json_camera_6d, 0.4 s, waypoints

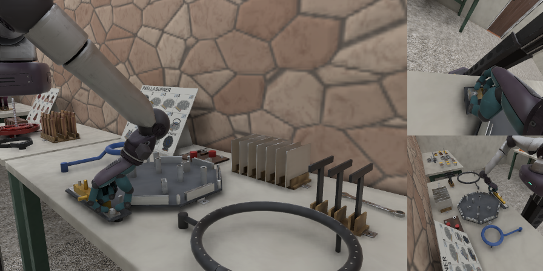R -221 186 786, 3 97 22, -98 7 -18, 6, tips 16 31 107, 18 60 109, 6 45 63, -10 42 55, -22 42 51. Base. Camera 1189, -2 -98 -22
{"arm": {"position": [-0.221, 0.186, 0.786], "rotation": [0.189, 0.213, -0.958, -0.982, 0.068, -0.179], "gripper": 0.006, "thumb": [0.016, 0.031, 0.107], "index": [0.018, 0.060, 0.109], "middle": [0.006, 0.045, 0.063], "ring": [-0.010, 0.042, 0.055], "little": [-0.022, 0.042, 0.051]}, "base": [0.000, 0.000, 0.000]}

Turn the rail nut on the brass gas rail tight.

{"arm": {"position": [-0.221, 0.186, 0.784], "rotation": [0.962, 0.038, -0.271, -0.273, 0.211, -0.939], "gripper": 0.010, "thumb": [0.017, 0.029, 0.107], "index": [0.018, 0.064, 0.108], "middle": [0.006, 0.044, 0.071], "ring": [-0.010, 0.041, 0.063], "little": [-0.022, 0.040, 0.057]}, "base": [0.000, 0.000, 0.000]}
